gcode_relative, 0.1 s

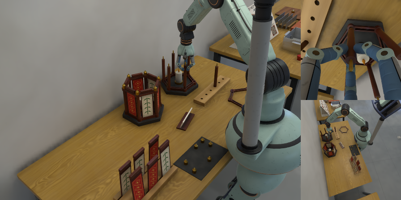R 516 -198 177, 0 0 -100, 100 6 0, 12, tips 0 -14 146, 13 7 146, -12 7 145. Base. Camera -372 1038 1069, 55 -59 -59, -75 -66 -4

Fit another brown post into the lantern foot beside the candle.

G91 G1 X0.0 Y0.2 Z-1.3 A0.0 B0.0 C0.0 S0.0
